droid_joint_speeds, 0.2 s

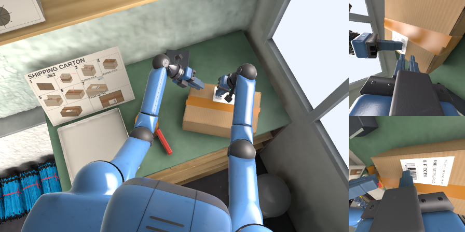R joints -14 57 44 22 -99 7, 687 27 152, -8 36 -93, 18 -91 -37, 0. L joints 7 38 75 51 -101 -159, 671 115 185, 16 -75 -64, -13 63 -77, 14. Torso joints 616. Base. Camera 40 -16 1416, 34 14 -93, 37 -93 0

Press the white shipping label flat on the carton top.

[-0.03, 0.01, -0.19, -0.01, 0.17, -0.04, 1.00, 0.00, 0.01, -0.03, 0.00, 0.01, -0.01, 0.85, 0.001, 0.000, 0.000, 0.00]
